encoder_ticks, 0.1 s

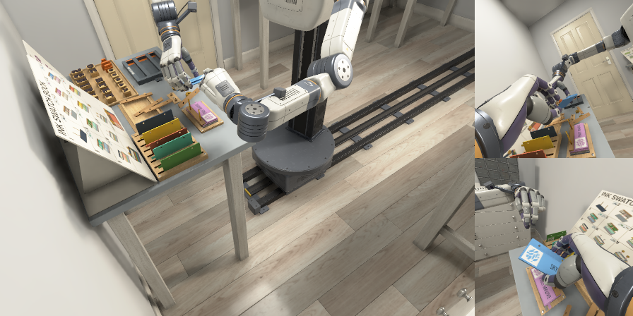R joints 99 35 -108 96 96 -23 37, 588 11 942, -13 49 -86, 85 50 16, 55, tips 16 12 124, 21 82 125, 4 82 125, -13 82 122, -28 79 109. L joints 60 22 -27 45 127 -102 -70, 599 134 980, -31 -75 -58, -1 61 -79, 13, tips 15 -33 124, 23 -61 125, 6 -61 125, -10 -40 66, -21 -39 60. Torso joints 622. Base. Camera 1072 717 1467, -46 -51 -72, -69 72 -6
3170,2449,821,3145,3137,1785,2467,55,16,12,124,21,82,125,4,82,125,-13,82,122,-28,79,109,2725,2294,1741,2559,3492,891,1257,13,15,-33,124,23,-61,125,6,-61,125,-10,-40,66,-21,-39,60,622,0,0,2048

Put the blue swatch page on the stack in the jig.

3241,2407,755,3186,2902,1719,2814,40,17,18,124,21,80,125,4,80,125,-13,80,122,-28,79,109,2795,2290,1697,2496,3406,883,1169,13,15,-32,124,23,-61,125,6,-61,125,-10,-40,66,-21,-39,60,623,0,0,2048
